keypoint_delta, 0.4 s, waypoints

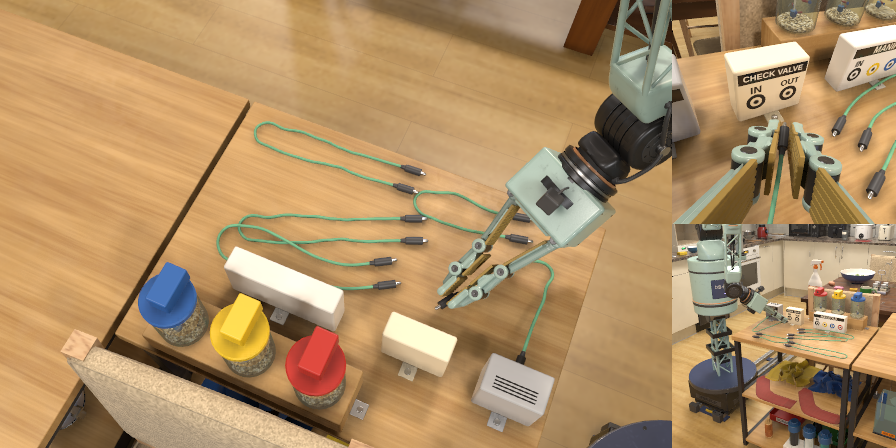R 154 989 368, -65 62 -43, -56 -1 83, 11. Base. Camera 1795, -3 90 44, 100 3 0

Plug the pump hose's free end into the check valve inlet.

R477494515536500473538500448 B500500500
